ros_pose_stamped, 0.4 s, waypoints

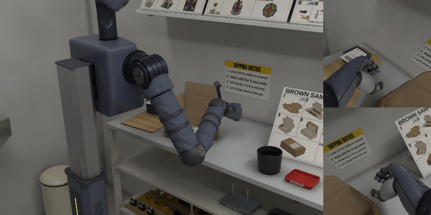R 563 -147 148, 40 74 -54, 86 -50 -4, 28, tips 15 25 125, 21 68 125, 4 68 126, -13 69 121, -28 71 109. L 493 181 145, 68 -50 -54, -56 -82 5, 28, tips 15 -25 124, 21 -69 125, 4 -68 125, -13 -69 121, -28 -71 109. Base. Camera -807 -1396 878, 58 73 -36, 77 -63 -4
right_pose: {position: {x: 0.5634, y: -0.1470, z: 0.1480}, orientation: {x: -0.765, y: -0.429, z: -0.407, w: 0.255}}
right_gripper: {position: 0.0278}
right_thumb: {thumb_x: 0.0148, thumb_y: 0.0254, thumb_z: 0.1246}
right_index: {index_x: 0.0208, index_y: 0.0683, index_z: 0.1254}
right_middle: {middle_x: 0.0039, middle_y: 0.0680, middle_z: 0.1256}
right_ring: {ring_x: -0.0127, ring_y: 0.0688, ring_z: 0.1214}
right_little: {little_x: -0.0278, little_y: 0.0712, little_z: 0.1088}
left_pose: {position: {x: 0.4931, y: 0.1805, z: 0.1452}, orientation: {x: 0.842, y: -0.247, z: 0.451, w: 0.163}}
left_gripper: {position: 0.0283}
left_thumb: {thumb_x: 0.0149, thumb_y: -0.0252, thumb_z: 0.1243}
left_index: {index_x: 0.0209, index_y: -0.0687, index_z: 0.1253}
left_middle: {middle_x: 0.0041, middle_y: -0.0683, middle_z: 0.1251}
left_ring: {ring_x: -0.0127, ring_y: -0.0688, ring_z: 0.1213}
left_little: {little_x: -0.0279, little_y: -0.0710, little_z: 0.1092}
base: {forward: 0.0000, left: 0.0000, turn_left: 0.000}

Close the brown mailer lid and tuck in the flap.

right_pose: {position: {x: 0.5487, y: -0.1498, z: 0.1465}, orientation: {x: -0.818, y: -0.324, z: -0.435, w: 0.192}}
right_thumb: {thumb_x: 0.0149, thumb_y: 0.0254, thumb_z: 0.1246}
right_index: {index_x: 0.0207, index_y: 0.0684, index_z: 0.1249}
right_little: {little_x: -0.0277, little_y: 0.0711, little_z: 0.1088}
left_pose: {position: {x: 0.4797, y: 0.1733, z: 0.1451}, orientation: {x: 0.869, y: -0.142, z: 0.464, w: 0.098}}
left_thumb: {thumb_x: 0.0155, thumb_y: -0.0251, thumb_z: 0.1239}
left_index: {index_x: 0.0209, index_y: -0.0688, index_z: 0.1253}
left_middle: {middle_x: 0.0041, middle_y: -0.0682, middle_z: 0.1252}
left_little: {little_x: -0.0278, little_y: -0.0708, little_z: 0.1092}
base: {forward: -0.0001, left: 0.0000, turn_left: -0.001}
